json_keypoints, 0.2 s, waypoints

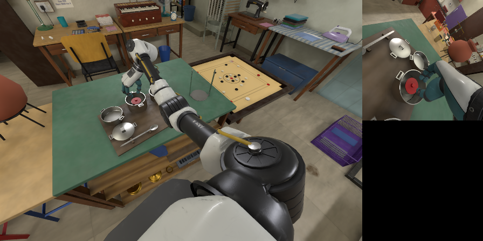R 628 -261 116, 17 -2 -99, 11 99 0, 23, tips 14 28 124, 21 66 125, 4 66 125, -10 43 56, -22 42 50. Base. Camera 71 -56 586, 43 -44 -79, -69 -73 3
{"arm": {"points": [607.3, -258.5, 234.3, 625.3, -282.7, 116.2, 630.1, -239.8, 116.0], "thumb": [13.6, 27.7, 124.3], "index": [21.0, 65.8, 125.2], "middle": [4.2, 66.1, 125.2], "ring": [-9.9, 42.9, 55.5], "little": [-21.9, 41.7, 50.4]}, "base": [0.0, 0.0, 0.000]}

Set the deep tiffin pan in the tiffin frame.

{"arm": {"points": [607.6, -255.6, 234.9, 626.1, -279.4, 116.8, 630.0, -236.9, 116.6], "thumb": [14.0, 27.9, 124.3], "index": [21.5, 65.5, 125.8], "ring": [-10.1, 42.7, 55.7], "little": [-21.4, 41.3, 50.8]}, "base": [-0.1, 0.0, 0.000]}
